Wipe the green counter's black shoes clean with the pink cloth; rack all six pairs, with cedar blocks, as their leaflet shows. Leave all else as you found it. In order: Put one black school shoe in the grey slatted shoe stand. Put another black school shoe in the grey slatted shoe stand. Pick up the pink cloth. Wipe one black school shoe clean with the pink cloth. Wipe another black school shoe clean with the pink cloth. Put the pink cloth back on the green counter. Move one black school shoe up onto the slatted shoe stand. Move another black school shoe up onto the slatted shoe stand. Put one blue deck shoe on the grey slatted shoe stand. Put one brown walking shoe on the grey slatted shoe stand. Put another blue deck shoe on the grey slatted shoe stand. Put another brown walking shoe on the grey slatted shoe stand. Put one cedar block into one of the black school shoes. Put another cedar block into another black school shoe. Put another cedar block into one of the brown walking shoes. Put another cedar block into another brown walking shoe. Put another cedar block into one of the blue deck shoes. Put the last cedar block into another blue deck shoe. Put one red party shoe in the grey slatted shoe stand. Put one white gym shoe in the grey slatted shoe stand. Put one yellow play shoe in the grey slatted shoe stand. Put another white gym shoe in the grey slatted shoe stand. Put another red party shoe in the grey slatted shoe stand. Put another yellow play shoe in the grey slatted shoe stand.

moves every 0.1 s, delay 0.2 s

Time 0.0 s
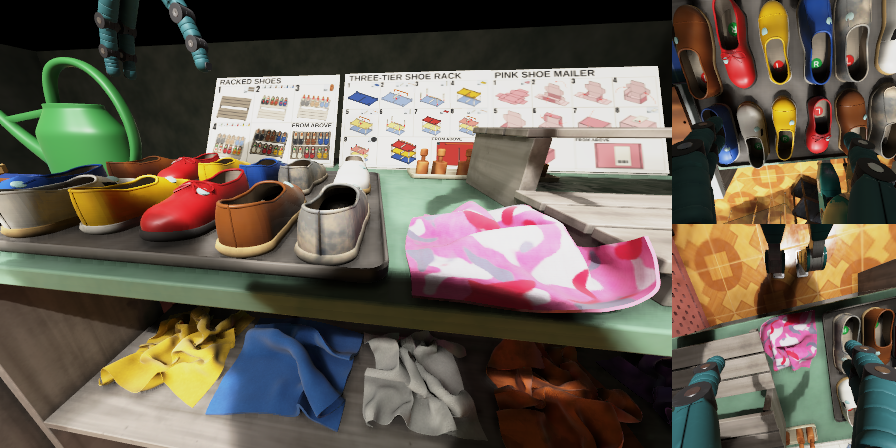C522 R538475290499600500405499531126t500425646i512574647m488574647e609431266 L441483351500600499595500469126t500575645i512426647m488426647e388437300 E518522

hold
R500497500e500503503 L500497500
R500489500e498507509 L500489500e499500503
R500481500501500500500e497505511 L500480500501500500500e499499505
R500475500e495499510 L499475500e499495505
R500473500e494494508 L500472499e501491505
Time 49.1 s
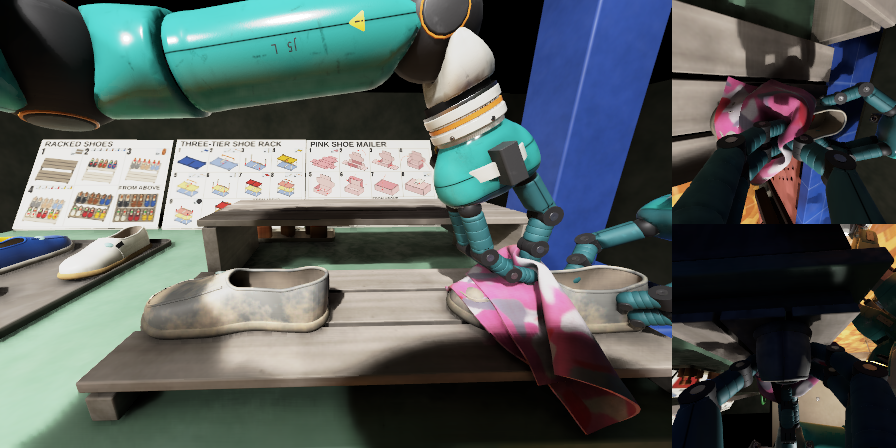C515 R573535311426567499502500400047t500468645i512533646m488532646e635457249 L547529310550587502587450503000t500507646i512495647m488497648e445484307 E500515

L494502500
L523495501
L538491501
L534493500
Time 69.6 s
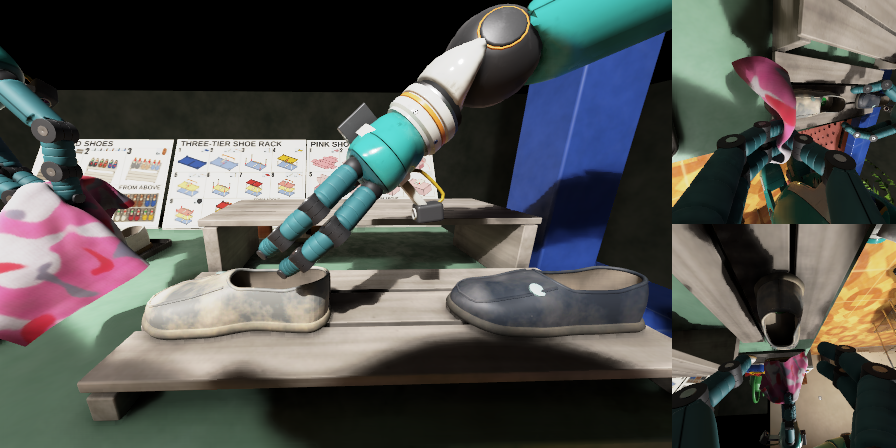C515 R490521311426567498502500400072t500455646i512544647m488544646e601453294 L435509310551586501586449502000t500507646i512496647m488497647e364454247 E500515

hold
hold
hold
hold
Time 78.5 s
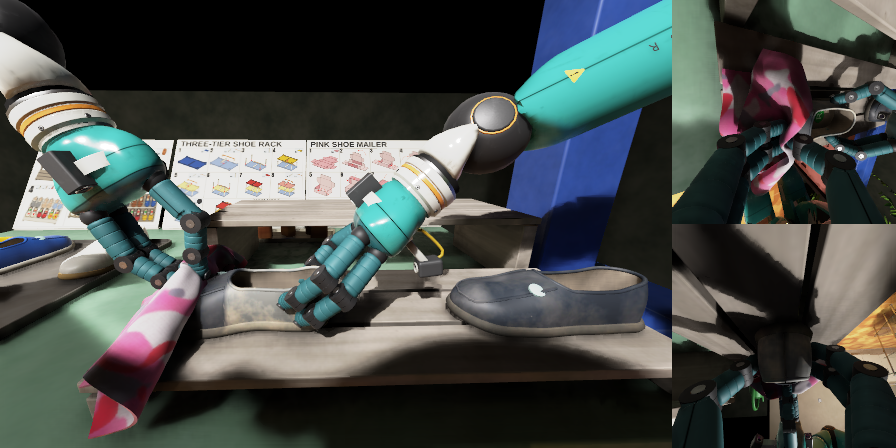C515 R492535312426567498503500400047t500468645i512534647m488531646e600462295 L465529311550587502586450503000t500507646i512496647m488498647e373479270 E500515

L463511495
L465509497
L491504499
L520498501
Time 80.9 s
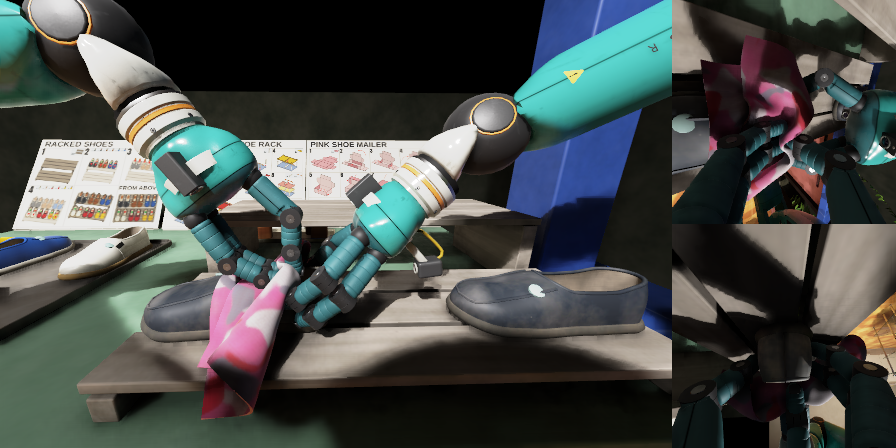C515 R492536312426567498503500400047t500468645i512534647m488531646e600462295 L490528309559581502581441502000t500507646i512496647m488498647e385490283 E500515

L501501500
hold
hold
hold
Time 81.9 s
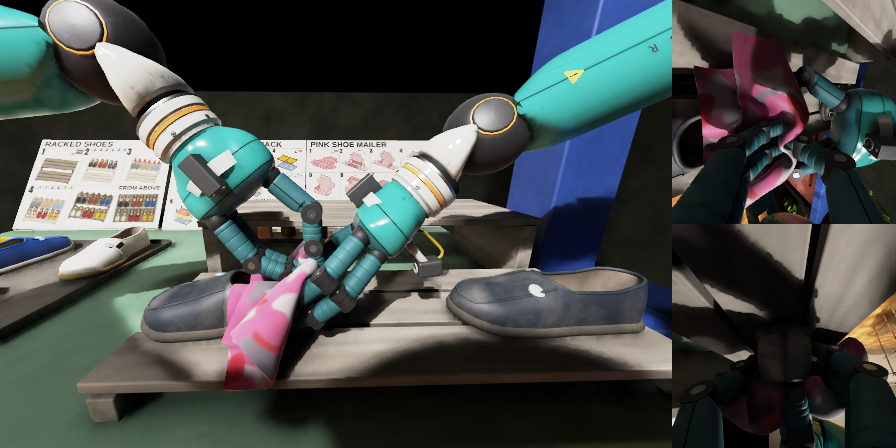C515 R492536312426567498503500400047t500468645i512534647m488531646e600463295 L494528309563578502578437502000t500507646i512496647m488498647e387492284 E500515

L473500499500500510500
L493501500500500502500
L517502501500500494500
L528500502500500491500
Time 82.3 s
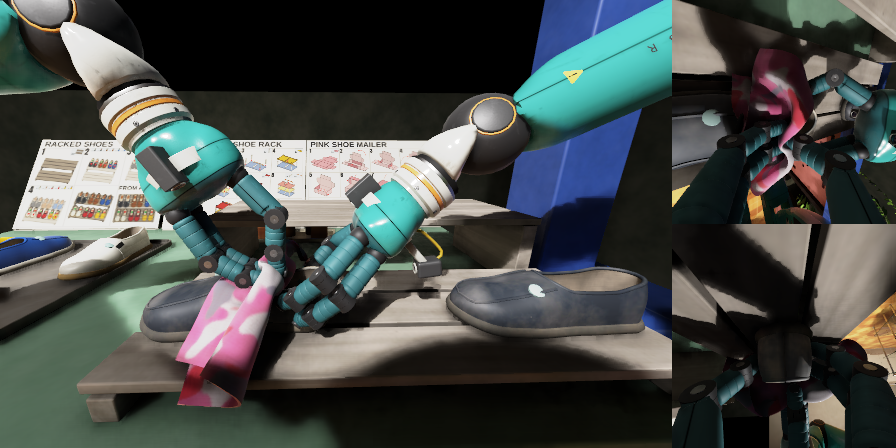C515 R492536312426567498503500400047t500468645i512534647m488531646e600462295 L484528309553585502584447502000t500507646i512496647m488498647e383487281 E500515

L527499501500500493500
L506501500500500499500
L484504499500500504500
L471503499500500508500
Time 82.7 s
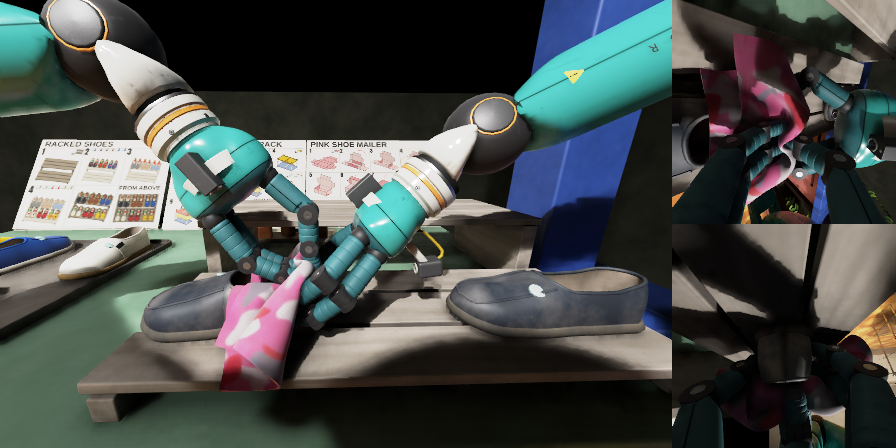C515 R492536312426567498503500400047t500468645i512534647m488531646e600462295 L493528309562579501579438502000t500507646i512496647m488498647e387492284 E500515

L472500499500500509500
L494501499500500502500
L518502501500500494500e506507505
L529501502500500492500
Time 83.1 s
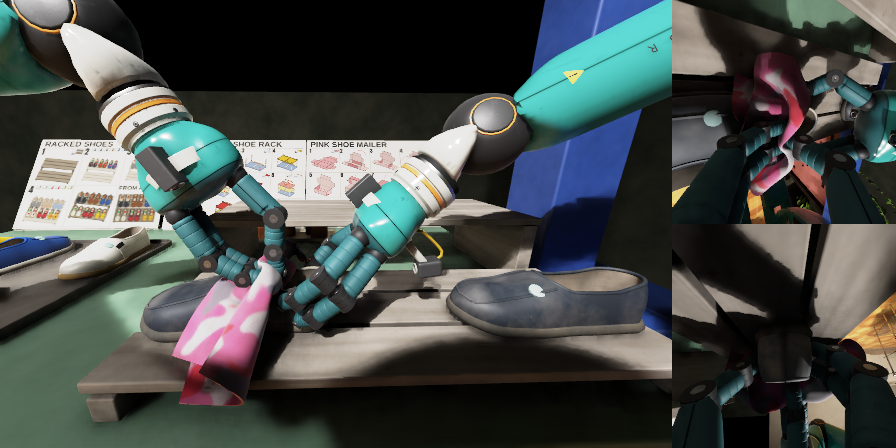C515 R492536312426567498503500400047t500468645i512534647m488531646e600462295 L484528309554584502584446502000t500507646i512496647m488498647e383488281 E500515

L527499501501500493500
L507500499501500498500
L484504499500500504500
L472503499499500509500
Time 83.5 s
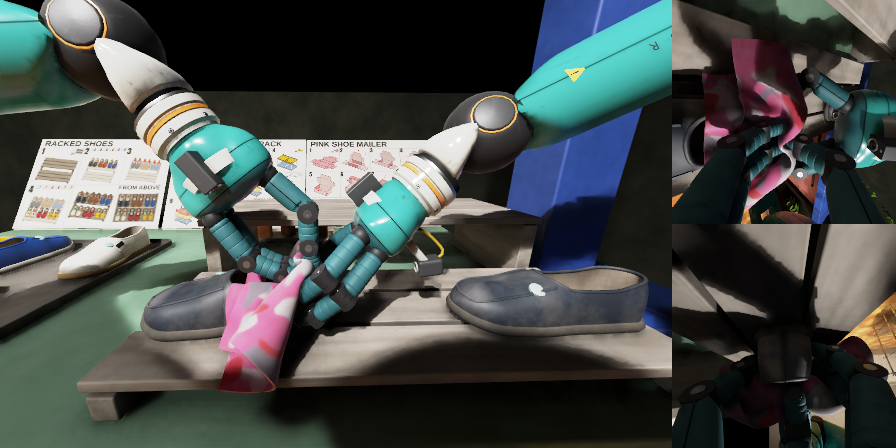C515 R492535312426567498503500400047t500468645i512534647m488532646e600462295 L493527309562579502579438502000t500507646i512496647m488498647e387491284 E500515

L473500499500500509500
L494500500500500502500
L517502501500500494500
L529501501500500491500
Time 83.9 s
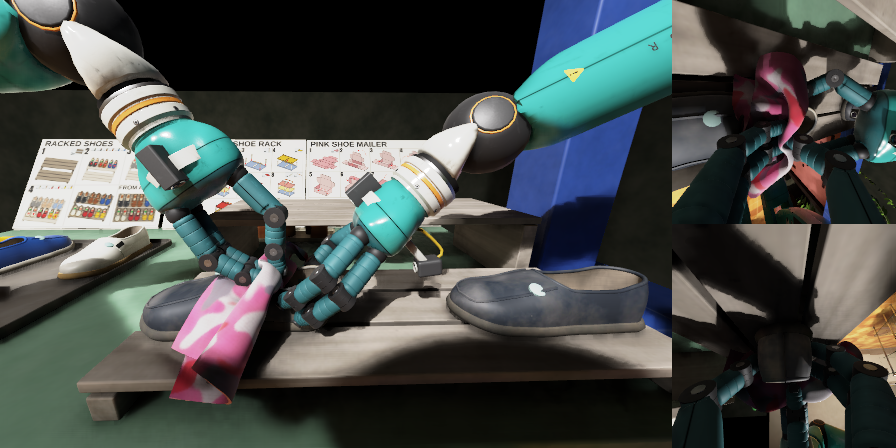C515 R492535312426567498503500400047t500468645i512534647m488531646e600462296 L484528309554584502584446502000t500507646i512496647m488498647e383487281 E500515

L527499501501500493500
L507500500500500498500
L484504499500500504500
L472503499500500509500
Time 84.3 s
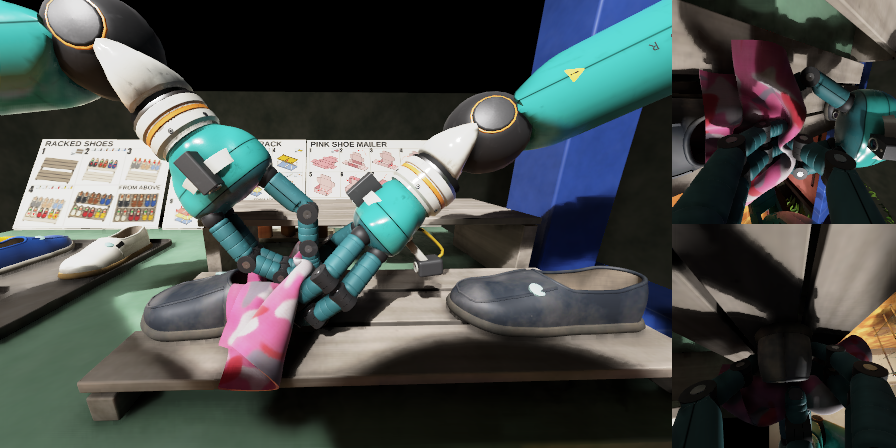C515 R492535312426567498503500400047t500468645i512534647m488531646e600462295 L493528309562579502579438502000t500507646i512496647m488498647e387491284 E500515

L473500499500500509500
L494500500500500502500
L517502501500500494500
L529501501500500491500
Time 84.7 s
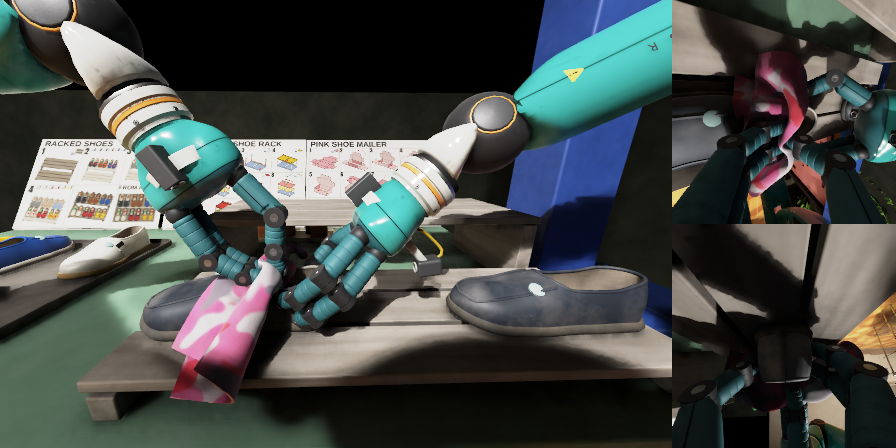C515 R492535312426567498503500400047t500468645i512534647m488531646e600462296 L484528309554584502584446502000t500507646i512496647m488498647e383487281 E500515

L527499501500500493500e512509509
L506500500500500499500
L484504499500500504500
L472503499500500508500
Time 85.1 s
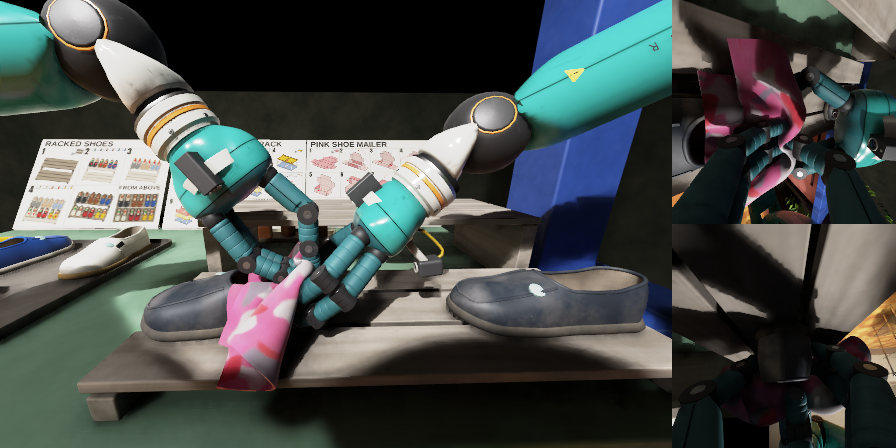C515 R492536312426567498503500400047t500468645i512534647m488531646e600462295 L493528309562579501579438502000t500507646i512496647m488498647e387491284 E500515

L473500499500500509500
L494500500500500503500
L516502501500500495500
L526501501501500491500
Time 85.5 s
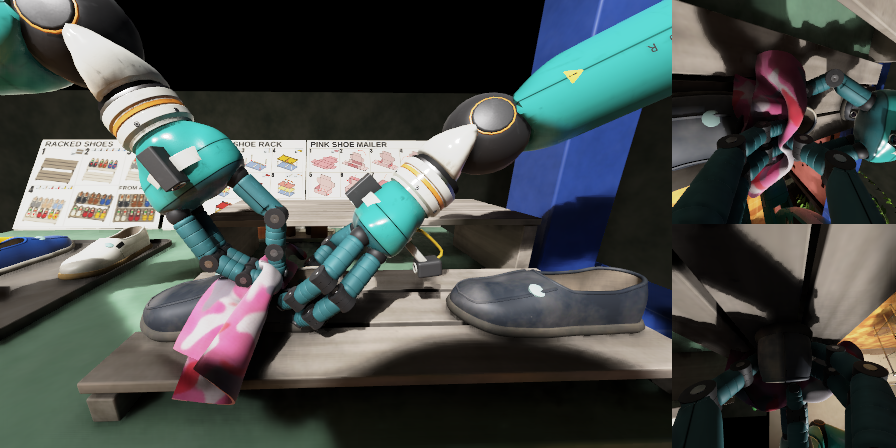C515 R492536312426567498503500400047t500468645i512534647m488531646e600462295 L484528309554584501584446502000t500507646i512496647m488498647e383487281 E500515

L525499501501500492500
L516499500500500495500
hold
hold
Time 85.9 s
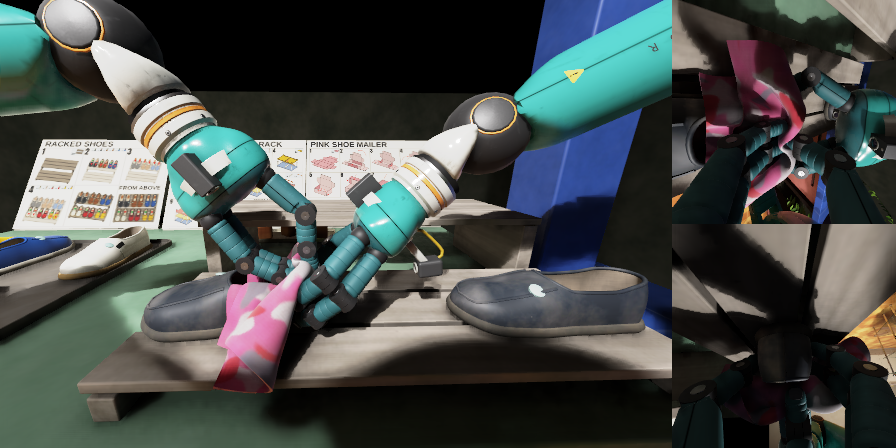C515 R492536312426567498503500400047t500468645i512534647m488531646e600462295 L493528309562578502578438502000t500507646i512496647m488498647e386491283 E500515

hold
hold
hold
hold
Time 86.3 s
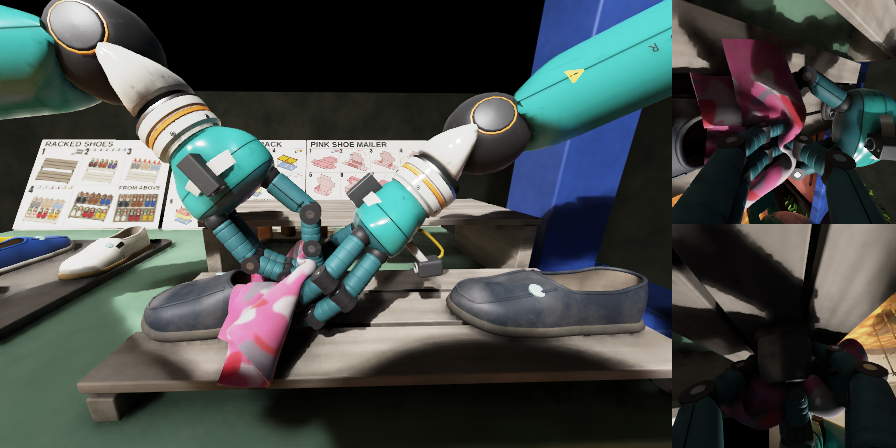C515 R492536312426567498503500400047t500468645i512534647m488531646e600462295 L494528309563578501578437502000t500507646i512496647m488498647e387492284 E500515

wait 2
L490503510500500503500
L479504518500500506500
L473502514500499509500
L474499505500499510500
L494501501500500503500
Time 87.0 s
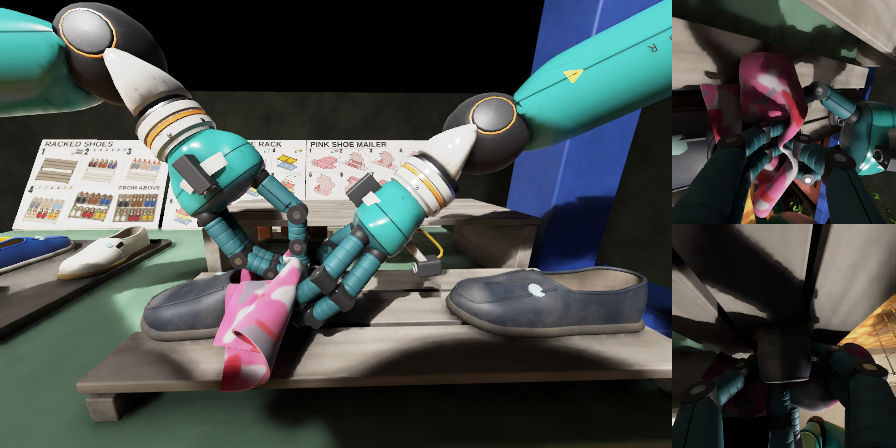C515 R492536312426567498503500400047t500468645i512533647m488531646e600462295 L488528313559581501581441502000t500507646i512496646m488498647e386490283 E500515

L517503501500500494500
L529501501500500491500
L527499501500500493500
L507501500500500498500
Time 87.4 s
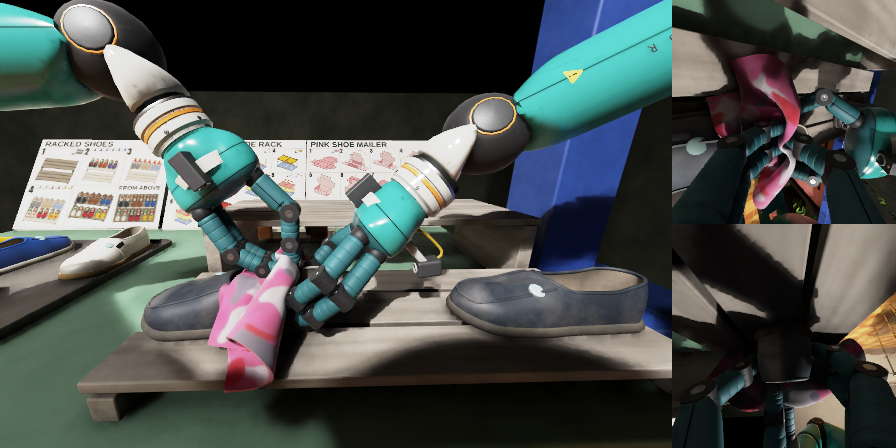C515 R492536312426567498503500400047t500468645i512534647m488531646e600462295 L489528314558581502581442502000t500507646i512496646m488498647e386489283 E500515

L484504499500500504500
L471503498500500508500
L473500499499500509500
L494501500499500502500e498493500
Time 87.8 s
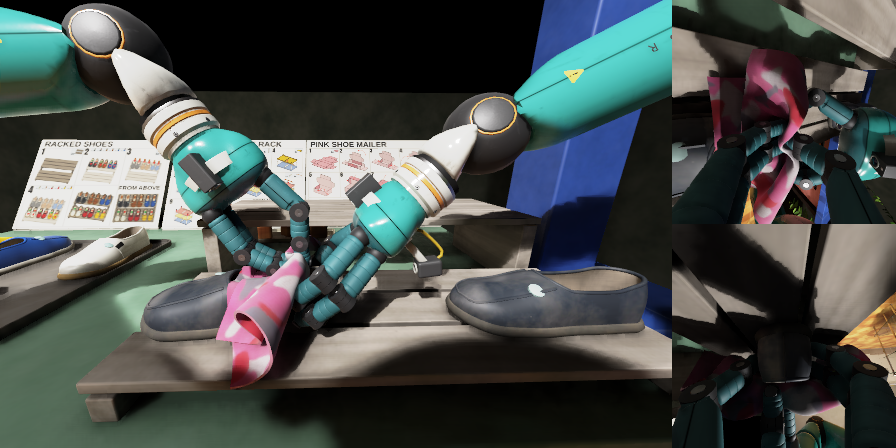C515 R492536312426567498503500400047t500468645i512534647m488531646e600462295 L488528314558581502581442502000t500507646i512496646m488498647e387491284 E500515

L517502501500500494500
L529501501500500492500
L527499501500500493500
L506501500500500498500
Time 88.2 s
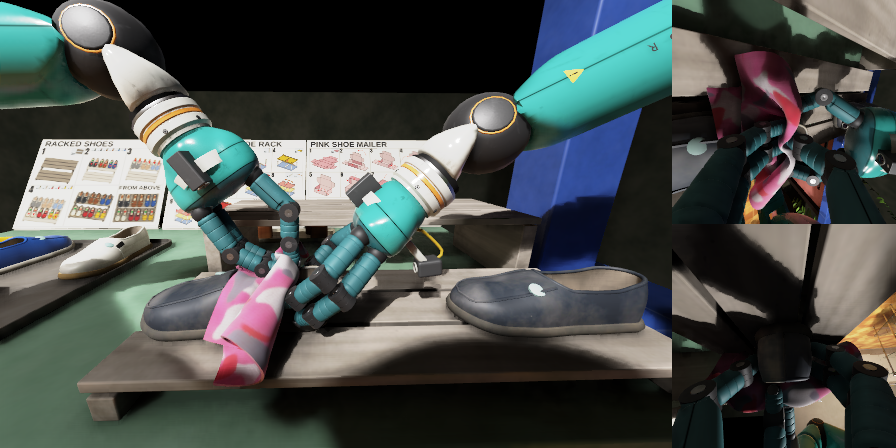C515 R492535312426567498503500400047t500468645i512534647m488531646e600462296 L489528314558581502581441502000t500507646i512496646m488498647e385488283 E500515

L484504499500500504500
L472503498500500509500
L473500498499500509500
L494501500499500502500
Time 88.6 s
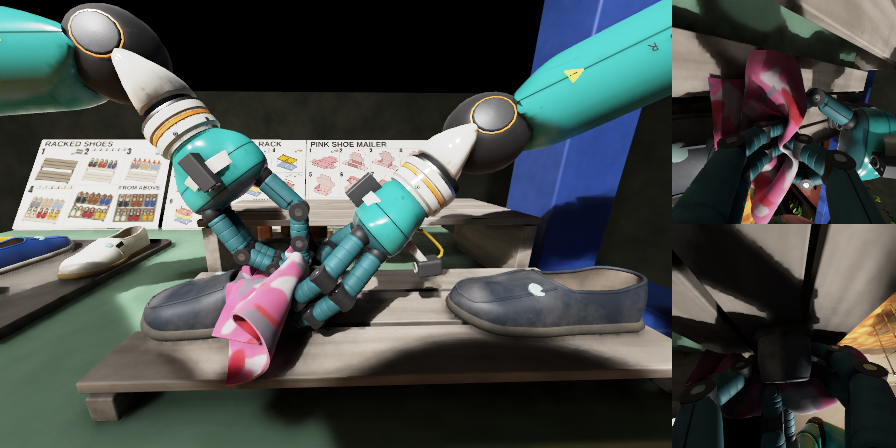C515 R492535312426567498503500400047t500468645i512534647m488531646e600462295 L488528314558581502581442502000t500507646i512496646m488498647e387490284 E500515

L517502501500500494500
L529501501500500491500
L527499501500500493500
L506501501500500498500
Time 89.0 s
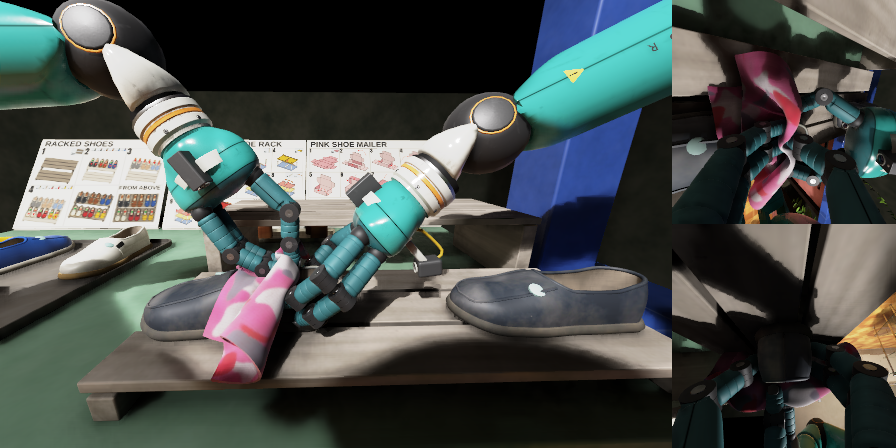C515 R492535312426567498503500400047t500468645i512534647m488531646e600462295 L489528314558581502581442502000t500507646i512496646m488498647e386489283 E500515

L484504500500500504500
L471503499500500509500
L473500498499500509500
L494501499499500502500
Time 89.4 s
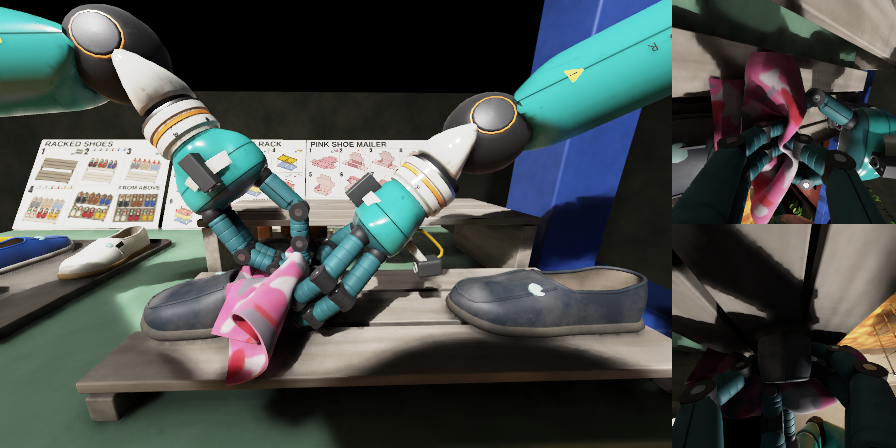C515 R492535312426567498503500400047t500468645i512534647m488531646e600462295 L488528314558581502581442502000t500507646i512496646m488498647e387490284 E500515

L517502501500500494500
L529501502500500492500
L527499501500500493500
L506500500500500498500
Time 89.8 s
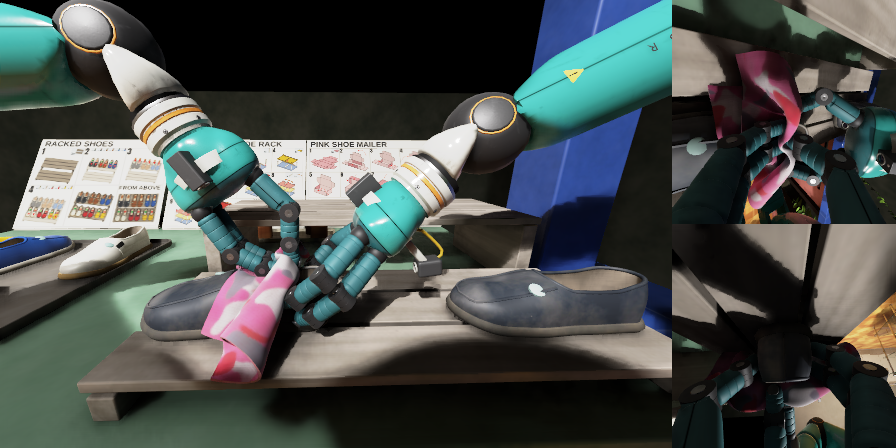C515 R492535312426567498503500400047t500468645i512534647m488531646e600462295 L489528314559581502581441502000t500507646i512496646m488498647e386489283 E500515

L484504499500500504500e491491494
L472503499500500509500
L473500499499500509500
L494501499499500502500
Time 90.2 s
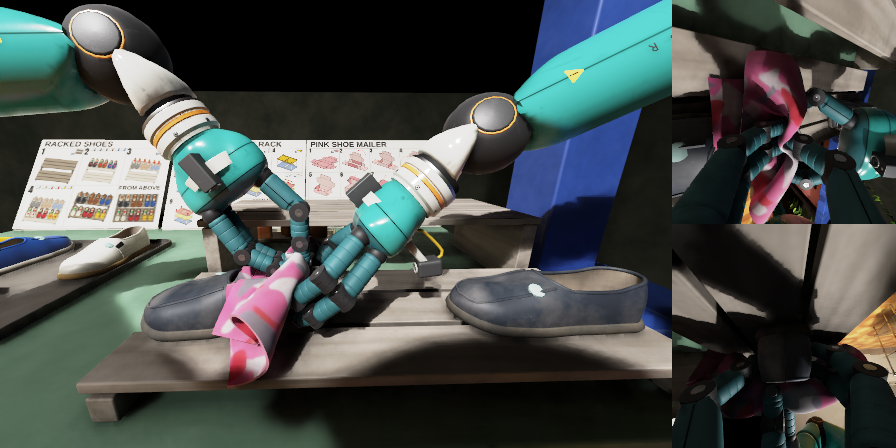C515 R492536312426567498503500400047t500468645i512534647m488531646e600462295 L488529314558581502581442502000t500507646i512496646m488498647e387490284 E500515

L516502501500500494500
L526501501500500491500
L525499501500500492500
L516499501
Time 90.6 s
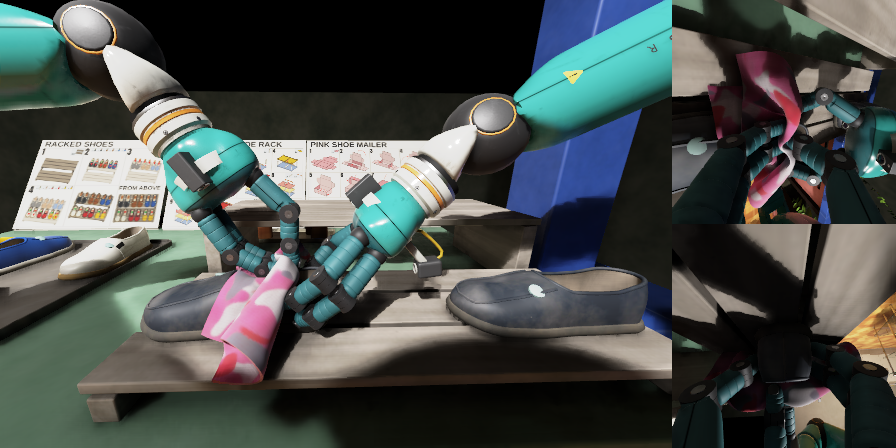C515 R492536312426567498503500400047t500468645i512534647m488531646e600462295 L488529314558581502581442502000t500507646i512496646m488498647e386489283 E500515

hold
hold
L502501500500500499500
hold
hold
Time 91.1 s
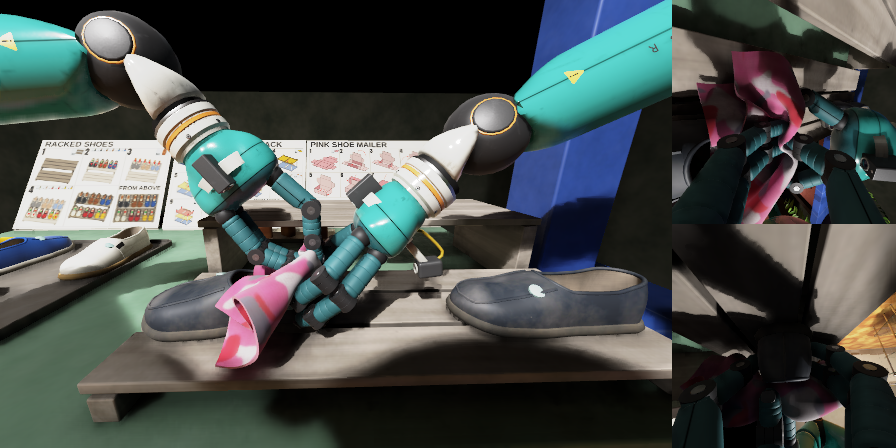C515 R492536312426567498503500400047t500468645i512534647m488531646e600462295 L493528314562578502578438502000t500507646i512496646m488498647e388492285 E500515

hold
L499493499
Rt500526492 L495483499
Rt500517495i500486497m500488497 L484468500
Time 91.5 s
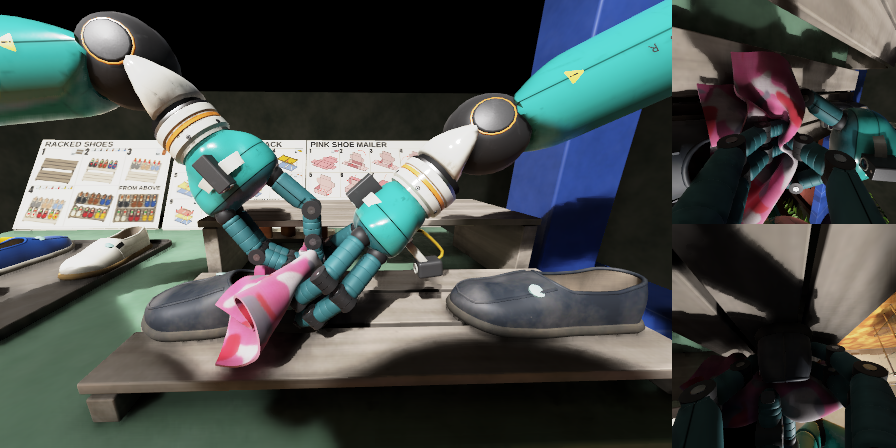C515 R492536312426567498503500400047t500468645i512534647m488531646e600462295 L493528314563578502578437502000t500507646i512496646m488498647e388492285 E500515

Rt500500499i500500499m500502500 L472459499
Rt500488500i500509500m500511500 L461460498
Rt500487500i500511500m500513500 L457467498500500500500
Rt500488500i500510500m500511500 L465477499
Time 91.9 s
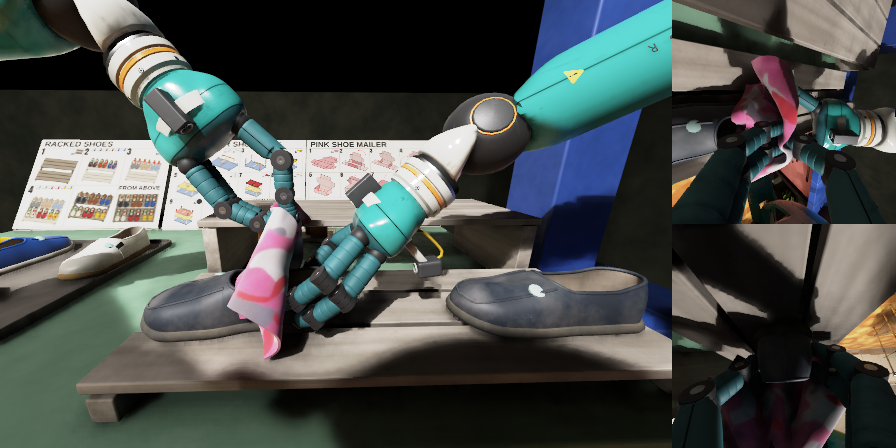C515 R492536312426567498503500400050t500466645i512535647m488533646e600462295 L485513314563578502577437502000t500507646i512496646m488498647e383485282 E500515

Rt500495500i500504500m500505500 L478486499
Rt500499500m500501500 L490494500
hold
L500500500
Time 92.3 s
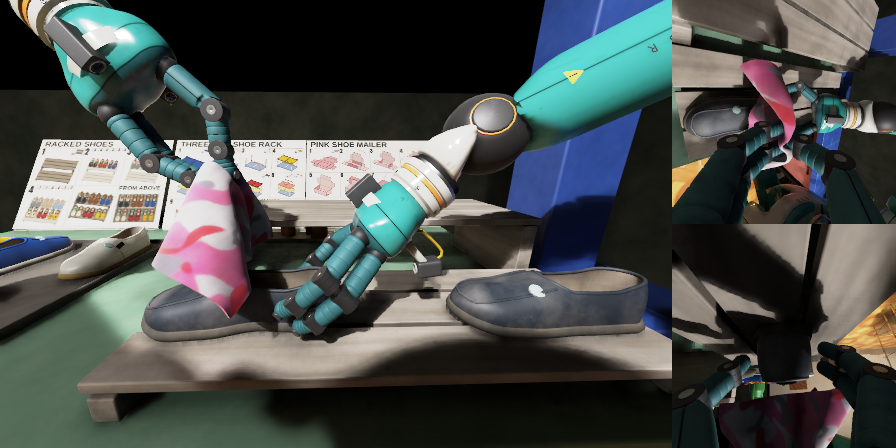C515 R492536312426567498503500400073t500454645i512544647m488544647e600462295 L472504314563577502577437502000t500507646i512496646m488498647e374476272 E500515

hold
hold
hold
hold
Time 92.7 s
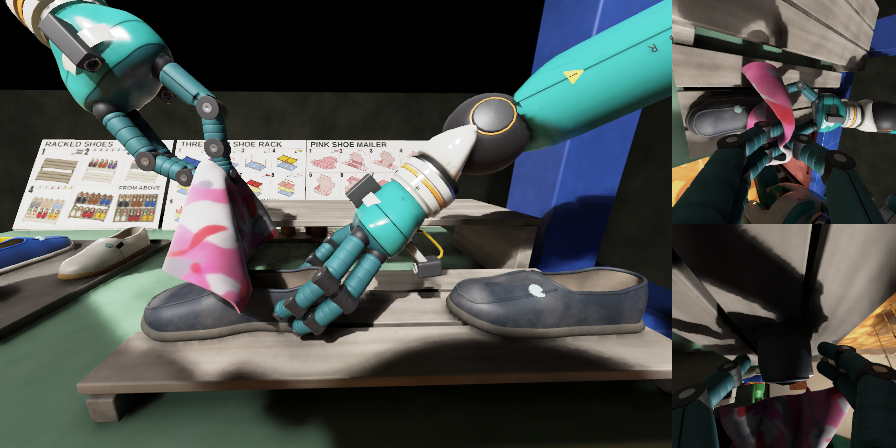C515 R492536312426567498503500400073t500454645i512544647m488544647e600462295 L471504313563578502577437502000t500507646i512496646m488498647e374476272 E500515

hold
hold
hold
hold
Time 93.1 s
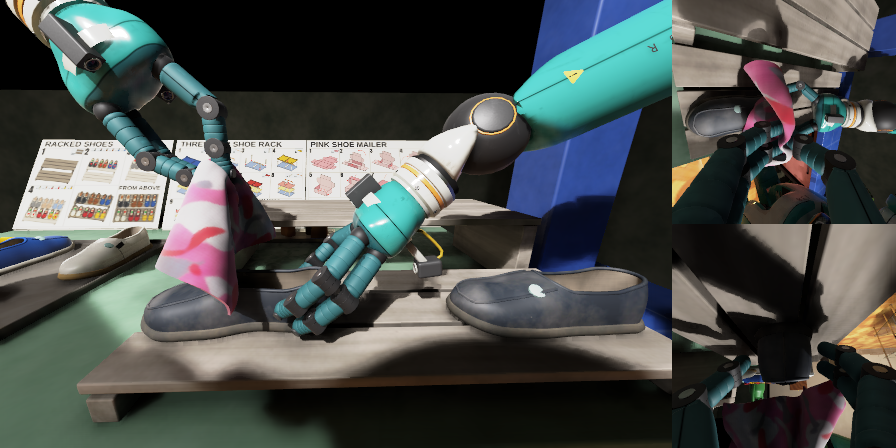C515 R492536312426567498503500400073t500454645i512544647m488544647e600462295 L471504313563578502578437502000t500507646i512496646m488498647e374476272 E500515

hold
hold
hold
hold
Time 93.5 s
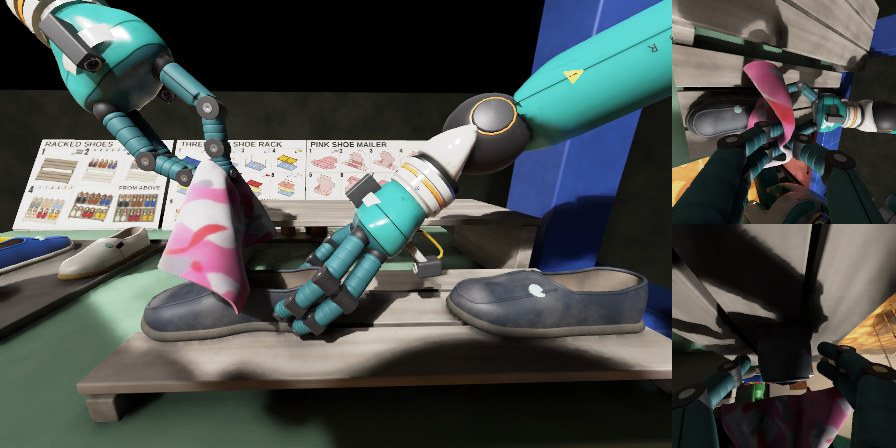C515 R492536312426567498503500400073t500454645i512544647m488544647e600462295 L471504314563578502578437502000t500507646i512496646m488498647e374476272 E500515

hold
R500491500 L492502499500500505500
R501481500 L483505498500500512500
R504468500500500498500 L470509495499500523500
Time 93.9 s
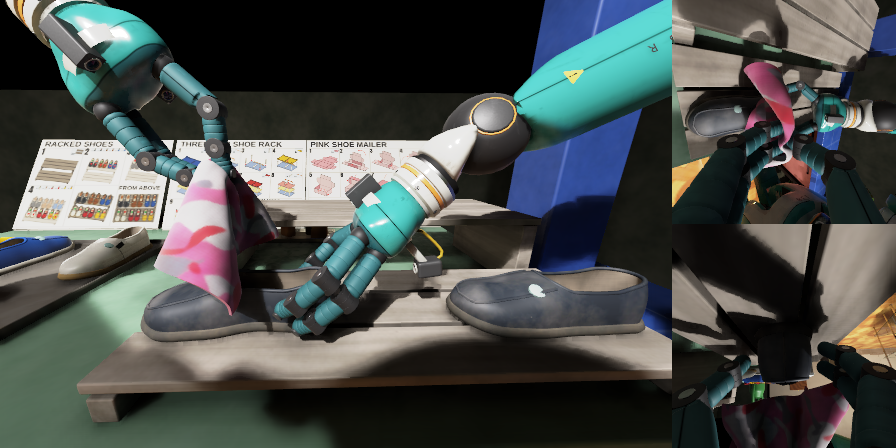C515 R492535312426567498503500400073t500454645i512544647m488544647e600462295 L471505313563578502578437502000t500507646i512496646m488498647e374476272 E500515

R511462499500500495500t500503500i500497500m500497500 L458514493499501532500
R525468499501500489500t500506500i500496500m500496500 L453517494499501535500
R540482499500500482500t500503500i500497500m500497500 L455519494499500534500
R552493499500500477500t500507500i500495500m500495500e511470481 L469518496499500524500
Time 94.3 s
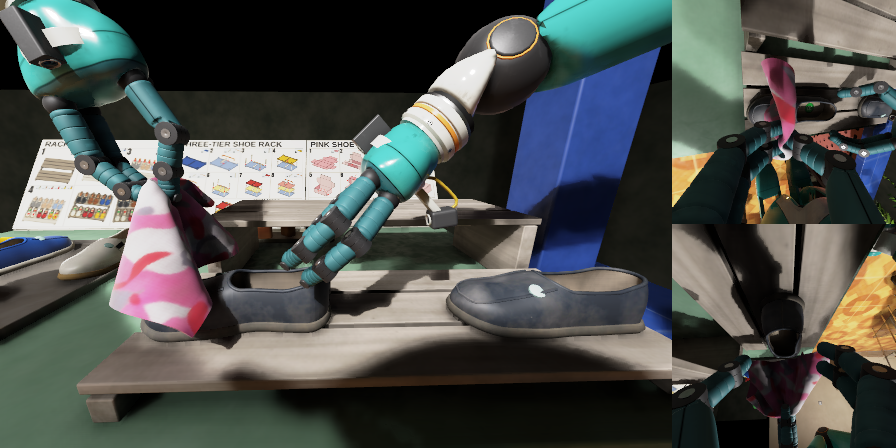C515 R496522312430571498502500400070t500456645i512543647m488543647e603454292 L456510311530595501595470501000t500507646i512496646m488498647e375470273 E500515

R558498498500500475500t500499500i500499500m500499500e510473481 L484515498499500513500e503499505
R561500498500500473500m500501500e510478482 L493510499
R561501499501500472500e507481485 L498503500500500502500
R561501498501500472500i500501500m500501500e503484488
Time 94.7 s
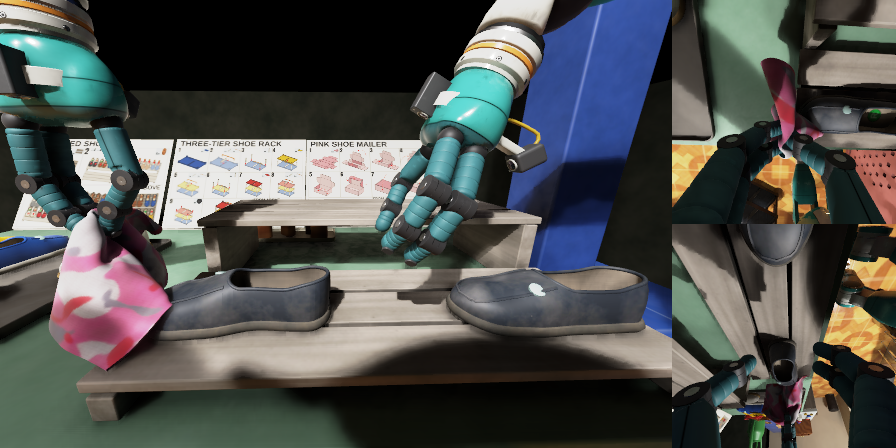C515 R519518311457590499502500400062t500460645i512540647m488539647e609441284 L443517310501600500600499501000t500507646i512496646m488498647e377468276 E500515

R561501498500500472500e502487490
R559502499500500473500e501491493
R554502499500500475500e500493496
R541502500500500481500e499495498
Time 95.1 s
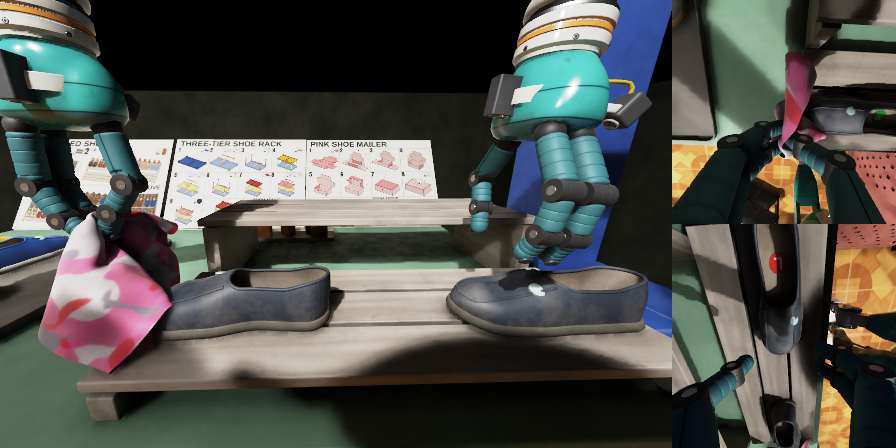C515 R546519310496600500501500400065t500458645i512540647m488541647e611434278 L443517310500600500600500501000t500507646i512496646m488498647e377468277 E500515

R526501500500499487500
R513501500500499493500
R504500500
R501501500
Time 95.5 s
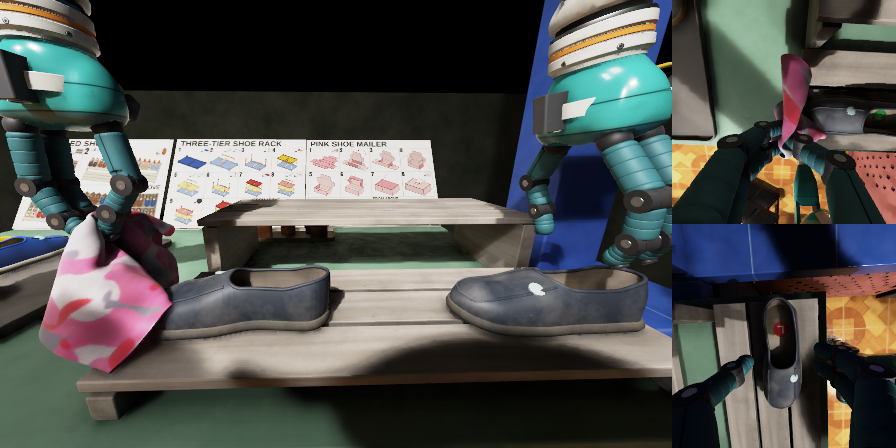C515 R562519310520598500502500400065t500458645i512540647m488541647e612432276 L443517310500600500600500501000t500507646i512496646m488498647e377468277 E500515

hold
hold
hold
hold
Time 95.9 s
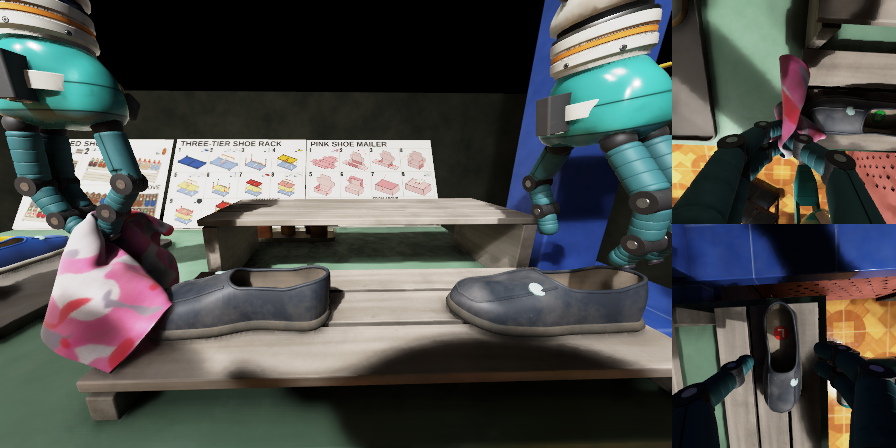C515 R563519310521598500502500400065t500458645i512540647m488541647e612432276 L443517310500600500600500501000t500507646i512496646m488498647e377468277 E500515

hold
hold
hold
hold
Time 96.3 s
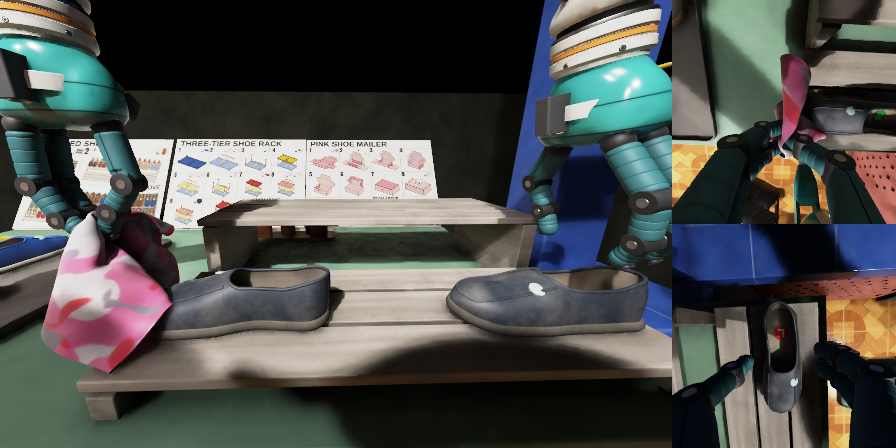C515 R563519310521598500502500400065t500458645i512540647m488541647e612432276 L443517310500600500600500501000t500507646i512496646m488498647e377468277 E500515

hold
L500502500
L498509499
L494519499
L489528500
L484534500
L480536500
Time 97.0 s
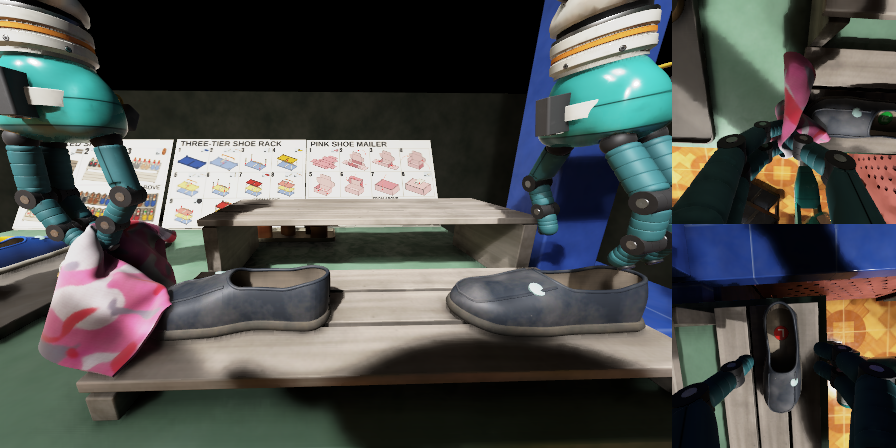C515 R563519310520598500502500400065t500458645i512540647m488541647e611432276 L442521310500600500600500501000t500507646i512496646m488498647e376469275 E500515

L477534500
L475528499
L476522499
L479516500
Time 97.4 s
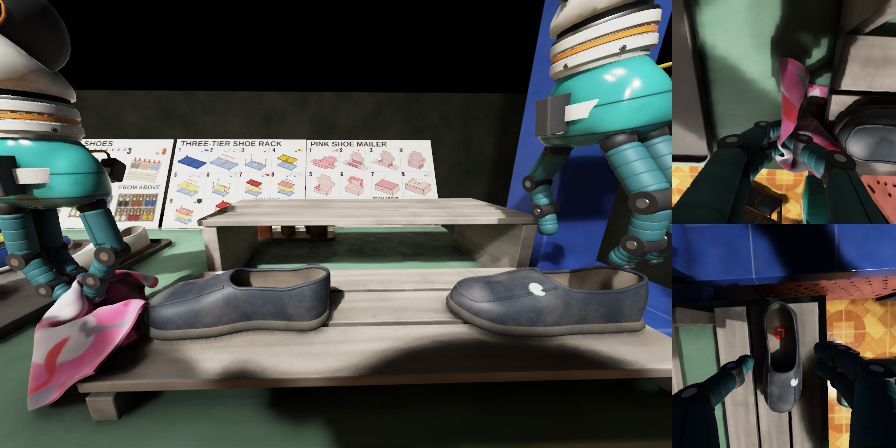C515 R563519310520598500502500400065t500458645i512540647m488541647e612432276 L434536310500600500600500501000t500507646i512496646m488498647e372473269 E500515

L482512500t500474485m500520489
L490506500t500484490i500509494m500511493
Lt500503497i500493499m500492498
L500500500t500516499i500482500m500484499
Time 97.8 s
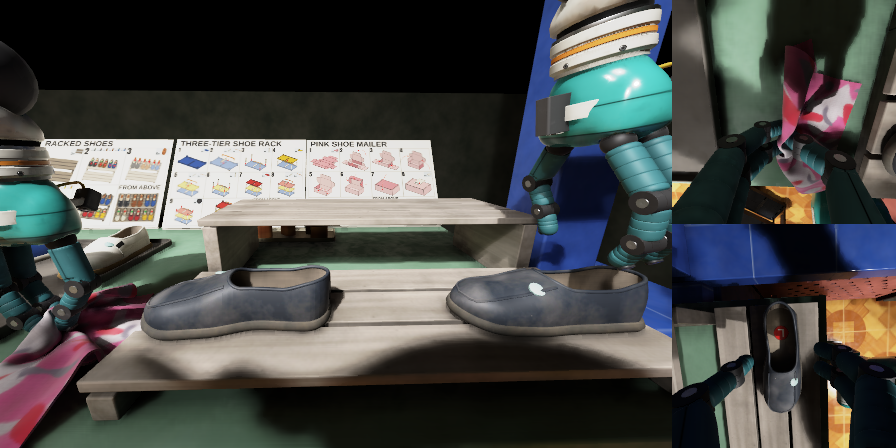C515 R563519310520598500502500400065t500458645i512540647m488541647e612432276 L425544310501600500600499501000t500507646i512496646m488498647e368472262 E500515

Lt500519500i500480501m500480500
Lt500516501m500482501
Lt500506501i500493501m500491501
Lt500501500i500498500
